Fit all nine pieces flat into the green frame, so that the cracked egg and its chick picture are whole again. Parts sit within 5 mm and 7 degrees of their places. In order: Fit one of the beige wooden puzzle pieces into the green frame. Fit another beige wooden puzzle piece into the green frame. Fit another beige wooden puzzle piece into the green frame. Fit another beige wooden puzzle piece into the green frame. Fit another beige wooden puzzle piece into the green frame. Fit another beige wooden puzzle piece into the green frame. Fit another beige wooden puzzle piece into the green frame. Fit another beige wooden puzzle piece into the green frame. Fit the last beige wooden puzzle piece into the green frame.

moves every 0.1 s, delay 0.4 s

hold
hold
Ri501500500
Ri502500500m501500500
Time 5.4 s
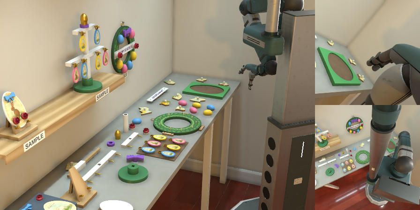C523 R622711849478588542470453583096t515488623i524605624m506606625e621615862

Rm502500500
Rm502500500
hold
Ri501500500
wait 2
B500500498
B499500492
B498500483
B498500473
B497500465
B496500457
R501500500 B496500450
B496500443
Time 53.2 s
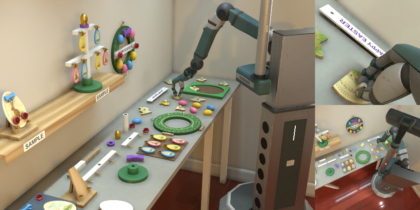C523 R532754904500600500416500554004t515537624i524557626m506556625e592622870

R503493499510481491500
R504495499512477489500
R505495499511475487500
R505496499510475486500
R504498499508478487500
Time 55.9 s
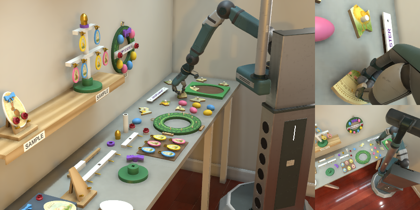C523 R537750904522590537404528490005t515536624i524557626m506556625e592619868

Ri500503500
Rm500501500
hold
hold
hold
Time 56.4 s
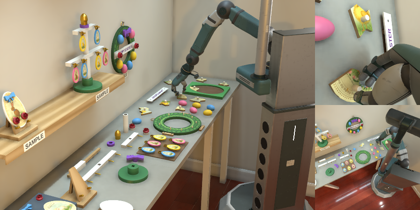C523 R537751904522590537404528490021t515529624i524565626m506565625e592619868

R501498500i500499500
R501493500t500504499i500497499m500498499
R500488500500501501500t500502500i500497500m500498500
R501489500499505503500t500503500i500498500m500499500
R501493501498510506500t500503500i500498500m500499500
R501497502496515509500t500498500i500499500m500501500
R502499503494519511500t500502500i500498500m500498500
R503500504492523513500t500499500i500501500m500499500
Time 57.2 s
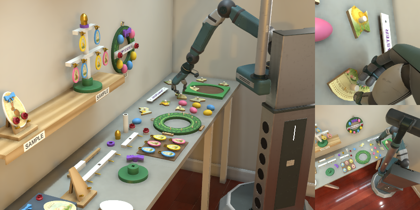C523 R537748904522590537404527490019t515530624i524564625m506564625e593617867

R503500504490526514500
R503499504489525513500
R503500504489523511500
R502500503491519509500
R502501502492515506500
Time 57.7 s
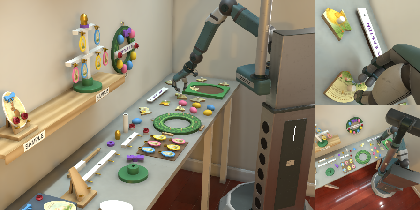C523 R537746905515596524402511517016t515532624i524562625m506563625e595615868

R502503502495509504500
R501506502497505502500
hold
R500502500
hold
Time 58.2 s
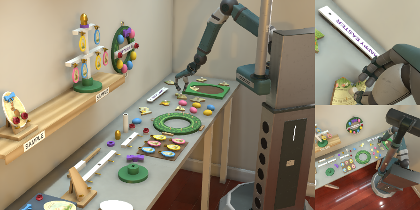C523 R538746906502600503415500552017t515531624i524563625m506563625e596615870

hold
R501504500499502501500
R501509500498503502500
R500511500498503501500
R500510500499502501500
R500509500
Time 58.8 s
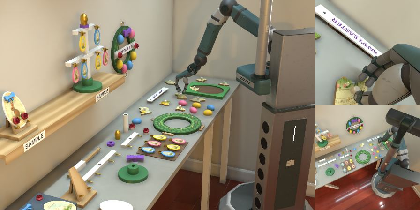C523 R538748906500600500417500556017t515531624i524563625m506563625e596616871

R500506501t500504500i500495500m500496500
R500503501
R500501500i500495500m500496500
Rt500503500i500495500m500496500
Rt500503500i500495500m500496500
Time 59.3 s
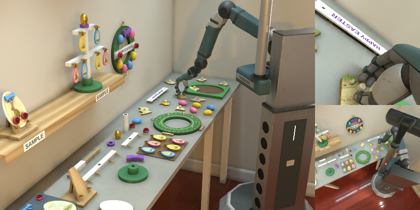C523 R538753906498600498420500560017t515531624i524563625m506563625e594620872

Ri500494500m500496501
Rt500499500m500501500
Rt500503499i499498499m500499499
R501499500t501505498
R500492500t501505499m500497499
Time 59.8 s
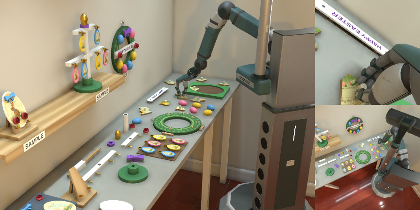C523 R538754906498600498420500560006t515535624i524556626m506557625e594621872

R501483500
R506475502500501500500i500498499
R515471506500503500500t500503499
R532478512500506500500
R549489518500508499500
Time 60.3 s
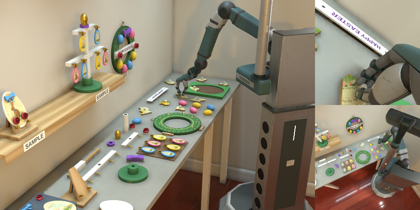C523 R538753906498600498420500560005t515536624i524554626m506557625e594620872

R559497523500510499500
R562500524500512499500t500504499
R561500524500512499500t500505499
R558500522501512499500
R552500521501511499500m500497499
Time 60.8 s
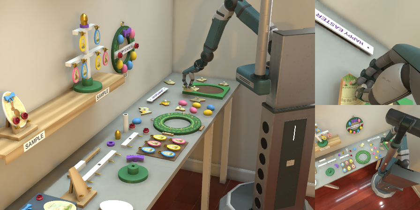C523 R551742910498600498425500566004t516536624i524554625m506556625e603609873

R547501519500510499500
R541501517500509499500
R536502514500508499500
R529504512501507500500
R522508509501505500500
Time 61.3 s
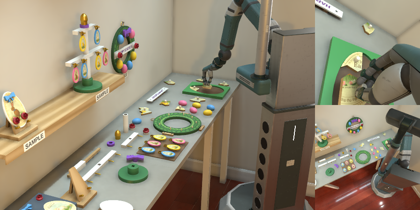C523 R580742921499600499440500580004t516536624i524554625m506556625e616605881

R513511505500503499500
R505511502
R502507501
R501503500
hold
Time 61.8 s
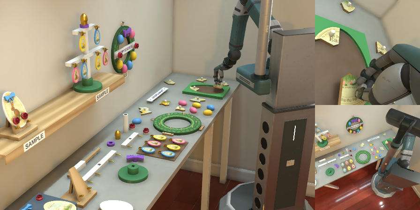C523 R597744927499600500452499588004t516536624i524554625m507556625e624605887

hold
R498501502502497499500
R497502503504494498500
R497502502503495498500
R499502501
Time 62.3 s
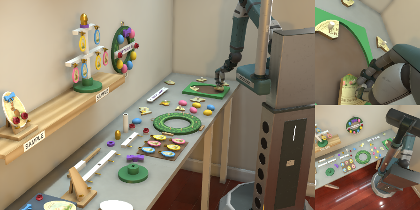C523 R598747928500600500453500588004t516536624i524554625m507556625e624608889

R500504500
R500506500
R500507500
R501506500
R503504500
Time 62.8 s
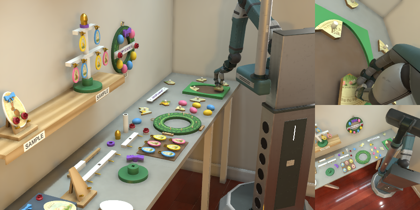C523 R597748929502600503447498585004t516536624i524554625m507556625e623609890

R504502500501500500500
R503502500
R501502500500500500500
R500501500
hold
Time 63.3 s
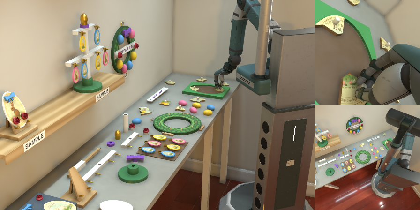C523 R598751929502600504448498585004t516536624i524554625m507556625e622612891

hold
Rt500502499i500499500m500498499
Rt499500500i500499500m500499500
Rt500498500i500502500m500502500
Rt500496500i500505500m500505500
Rt500494500i501509500m500507500
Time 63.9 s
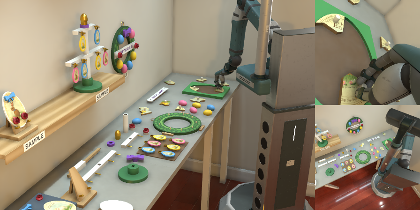C523 R598751929502600504448498585004t516536624i524554625m507556625e622612892

Rt500496500i500508500m500506500
Rt500498500i499505500m500503500
hold
hold
hold
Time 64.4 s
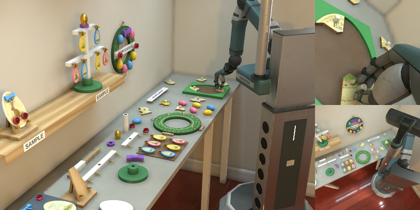C523 R598751929502600504448498585015t515531624i525560625m507562626e622612892

R500498500
R500496500
R500493500
R500490500
R500486500
R500483500
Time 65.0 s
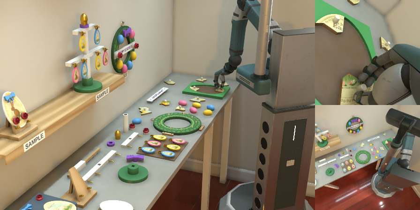C523 R598751929502600504448498585018t515530624i523563625m507564626e623612892

R496481497500499500500
R489479492501497501500
R481482486505495503500
R475491480510493507500
R472499477514491510500
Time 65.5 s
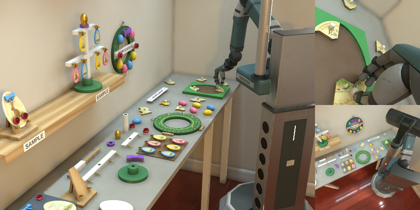C523 R598745929502600504448498585019t515530624i523563625m507564626e624607888

R471503474517491513500
R472503472518491515500
R473503471519491517500
R472503468518490518500
R470504463516488518500
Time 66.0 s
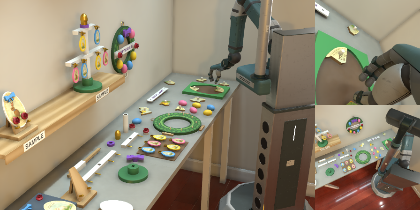C523 R588738922493598517440482578019t515530624i523563625m507564626e619604883

R466503456512486515500
R463502450506484509500
R462501448499484501500
R466499449493485492500
R470498455489487485500
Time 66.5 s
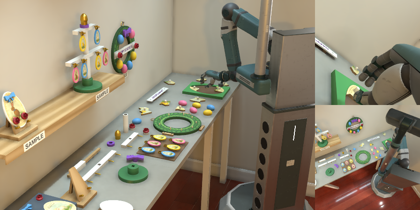C523 R572739907461582542439443555019t515530624i523564625m507564626e601625884

R473497463488489480500
R474497469488491478500
R473497471489491477500
R472497472490492478500
R472497473491492479500
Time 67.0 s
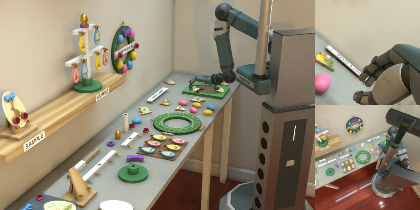C523 R553739880457587524423450539019t515530624i523564625m507564625e589622867

R474501473493493483500
R477506475495494488500
R483513480497495493500
R490518488
R496519495
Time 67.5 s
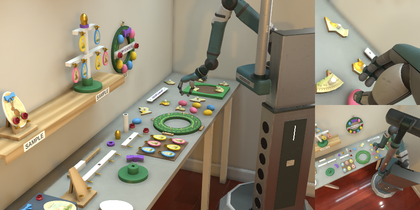C523 R540738865491600504406491531019t515530624i523564625m507564626e595604851

R499516498
R501511499
hold
hold
hold
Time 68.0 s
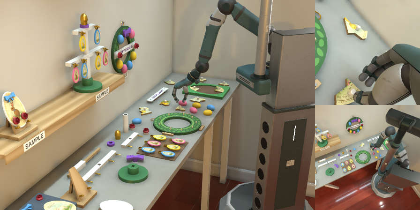C523 R534746858500600500404500526019t515530624i523564625m507564626e590609847

R500504501
R500509501
R501511501
R500510500
R500508500
R500506500t500504500i500496500m500494500
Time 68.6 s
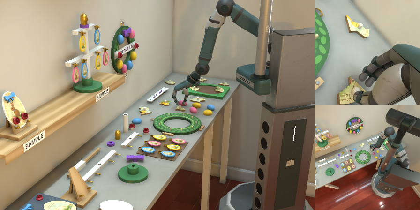C523 R534749858500600500404500526019t515530624i523564625m507564626e588612848

R501504500
Rt500504500i500496500m500494500
Rt500504500i500495500m500494499
Ri500495500m500494500
Rt500504500i500495500m500494500
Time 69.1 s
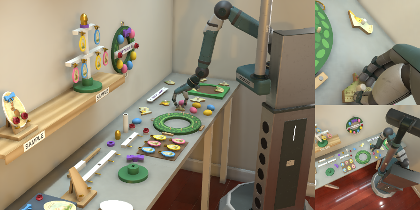C523 R534754859500600500404500526017t515531624i523563625m507563626e586616848

Rt500501500i500499500m500499500
Rt500505498i500498499m499499498
R500499500t500506498
R500493500t500507498i499496499m500497499
R500485501t500505499
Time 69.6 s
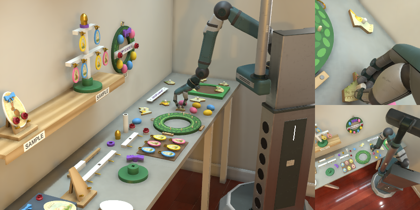C523 R534754858500600500404500526005t516535625i524556626m507554626e586616849

R503476502499502500500t500504499m500498500
R506472504498504500500
R513478508495509501500t501504499
R519488513493515502500
R527494519490521502500
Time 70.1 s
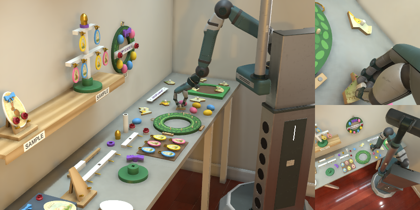C523 R534752859500600500404500526003t515537624i524557626m506553625e587614848

R534496523487526502500
R540497527485531502500
R544497529484534501500
R546497530483536500500t501505498
R546497529483536499500t501506498i499496498
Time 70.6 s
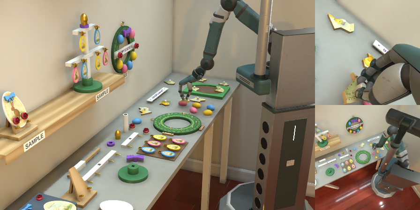C523 R542742863496599490411501546004t515536624i524556626m506553625e595605851

R545498528484536499500
R543498528484536498500
R540499525485534497500t501505499
R536500522487530496500
R529502518489524496500
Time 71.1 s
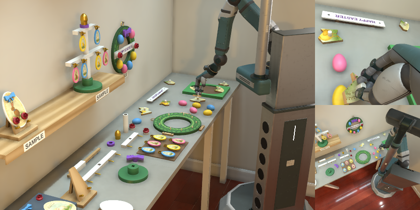C523 R564740876480593468454520586003t515536624i524556626m506553625e604600861

R523504515492519497500
R515510511495512498500
R510515506497507498500t501504499i499496499
R505516503498503499500
R502513502
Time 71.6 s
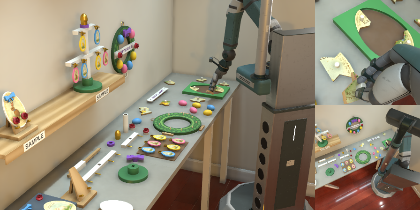C523 R581739886464585462504542590003t515536624i524556625m506553625e614597869

R501507501
hold
hold
R501504501499502500500
R501508501498504499500
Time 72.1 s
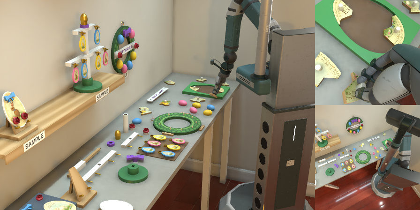C523 R586746889460583462520549585003t515536624i524556626m506553625e613601874

R500509502497505499500
R500507501497504499500
R501505501498503499500
R501504501498503499500t500503499i499497499
Rt500501500i500499500m500499500
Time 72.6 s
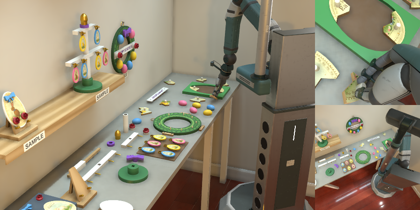C523 R586748890460583462522550584003t515536624i524556626m506553625e612603876

R500501500t500499500i500501500m500501500
Rt500497500i500503500m500504500
Rt500495500i500505500m500506500
Rt500491500i500510500m500513500
Rt500495500i500507500m500510500
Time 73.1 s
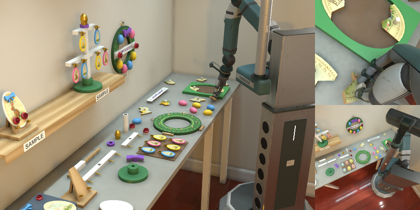C523 R586751890459582461528553580004t515535624i524557626m506553625e611606877

hold
hold
Ri500499500
hold
hold
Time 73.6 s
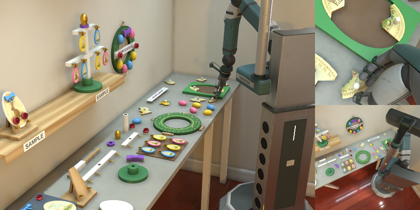C523 R586751890459582461528553580023t515528624i524566626m506565625e611606877

R500499500t500501500i500498500
R500493500t500505499i500497499m500498499
R500488500501499501500t500502500i500498500m500497500
R500489500503495501500t500503499i500497499m500498499
R500493499506491502500t500504499m500498499
R500497498509487503500t500500501i500501500m500499500
R499499498512483503500t500498501m500500501
R498499498514478503500
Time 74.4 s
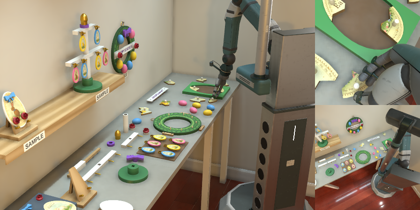C523 R586748890458582461528552581018t515531624i524563625m506564625e612603876

R498499497517474502500t500499500
R498500496519470499500
R497500496521468497500
R496500496520468495500
R496500495518470494500
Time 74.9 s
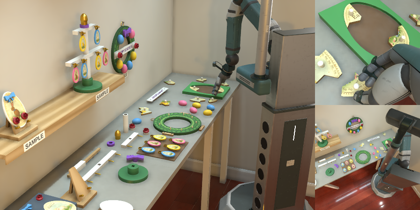C523 R586746890465587466502537593018t515531625i524563625m506563625e612603876

R496500496516473493500
R497499496513477493500
R498500497510482493500
R498500498507486494500
R498503498505491496500
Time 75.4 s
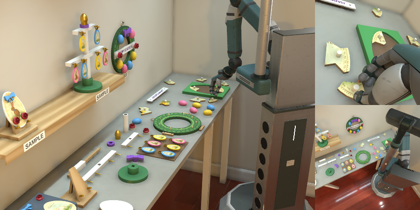C523 R586746889483597482455509589018t515530624i524563625m506563625e609606875

R499506499503495498500
R500505499501498499500
hold
hold
hold
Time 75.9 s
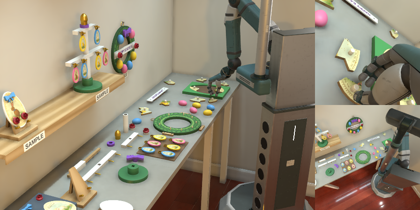C523 R585747888499600499426500568018t515530624i524563625m506563625e607606874

R497504503499502501500
R496508505498504502500
R496510504
R498511502499502501500
R499509501
R500507501
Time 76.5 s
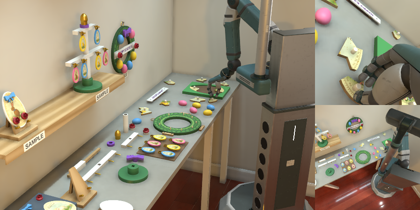C523 R585749888500600500426500567018t515530624i524563625m506563625e606608875

hold
hold
hold
Rt500505500i500495500m500495500
hold
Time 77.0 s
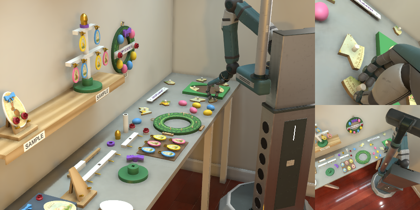C523 R583754890498600498428500570018t515530624i524563625m506563625e603613877

Rt500505500i500495500m500495500
Rt500505500i500495500m500495500
Rt500505500i500495500m500495500
Rt500501500i500494500m500495500
Rt500503499i499498499m500499499
Rt500506497m500499498
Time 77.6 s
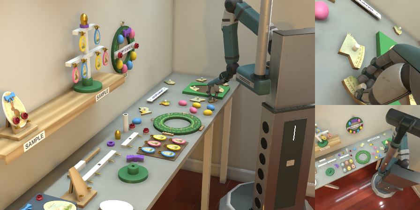C523 R583754890498600498428500570009t515535625i524559625m506559625e603613877

R500497500
R500490500
R501482501t500504499i500497499m500498499
R502474504500501500500
R505474514500504500500
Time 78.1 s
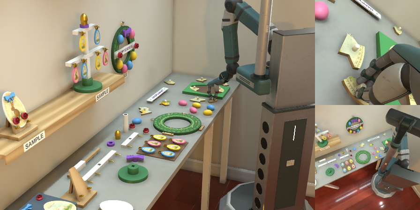C523 R583754890498600498428500570005t515536625i524555626m506555626e603613877

R509482528500507499500
R512491538501509499500
R513497539501509499500
R512499536501508499500
R511501532501506499500
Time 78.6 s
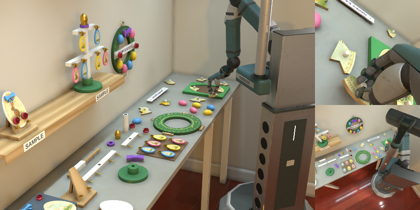C523 R584744892498600498430500571004t515537624i524556626m506557625e610604874

R509504526501505499500
R508507520501504500500
R506510512500503500500
R503511506
R501509501
